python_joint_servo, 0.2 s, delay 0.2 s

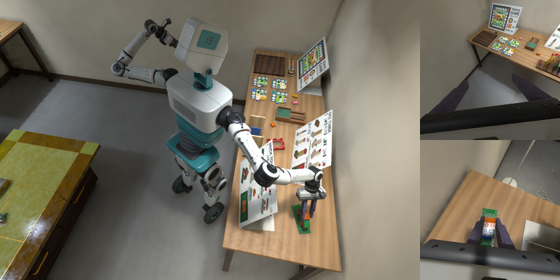R joints 85 117 -110 93 -116 75 116, 85 -745 100, -30 -34 -89, -75 66 0, 31. L joints 92 124 -46 127 -57 82 -2, 296 419 451, 65 -20 -73, -27 -96 1, 128. Torso joints 386. Base. Camera -624 -724 1391, 44 42 -80, 70 -71 0
right.servo_j([1.476, 2.050, -1.918, 1.632, -2.020, 1.313, 2.022])
right.gripper.move(0.031)
left.servo_j([1.605, 2.157, -0.809, 2.221, -0.996, 1.436, -0.030])
left.gripper.move(0.128)
torso.move(0.386)
base.move(0.000, 0.000, 0.000)

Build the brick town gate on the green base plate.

right.servo_j([1.476, 2.040, -1.933, 1.620, -2.019, 1.300, 2.027])
right.gripper.move(0.000)
